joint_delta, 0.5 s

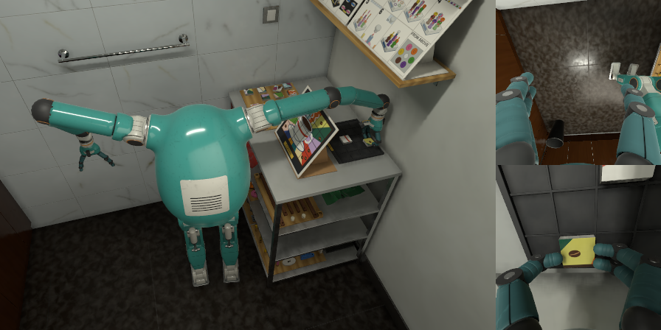R joints 56 100 -126 35 -10 67 96, 129 -839 882, -6 0 -100, 99 13 -6, 41, tips 0 -30 130, 12 28 131, -12 28 131. L joints 40 117 -78 121 -88 36 -73, 223 520 811, 0 0 -100, 0 -100 0, 126, tips 0 75 145, 12 -74 147, -12 -74 147. Torso joints 468. Base. Camera -1109 -18 2109, 68 -11 -72, -15 -99 1

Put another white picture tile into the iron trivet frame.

R497496501497502499501502t500498500i500502500m500502500 B500500500
